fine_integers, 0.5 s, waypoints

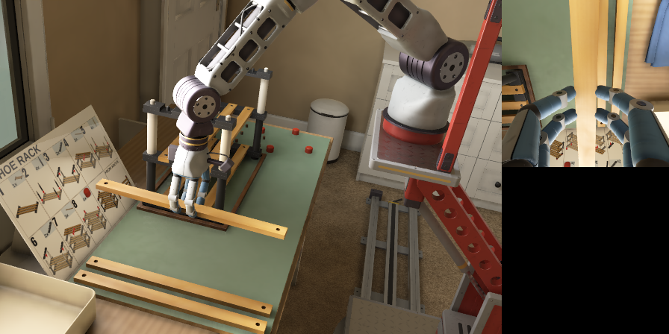R 639 440 207, 1 0 -100, 3 100 0, 24, tips 19 -19 146, 18 21 146, -18 21 146, -18 -19 146. Base. Camera 331 1356 855, 17 -86 -49, -96 -25 11
63857,44011,20731,459,31337,37,2400,1863,-1909,14605,1842,2090,14573,-1842,2053,14586,-1842,-1948,14596,0,0,0

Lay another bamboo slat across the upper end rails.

65643,39019,34349,6500,30669,-9,955,1856,-166,13863,1842,-450,13517,-1842,-634,13435,-1842,630,13451,-2,-25,-1
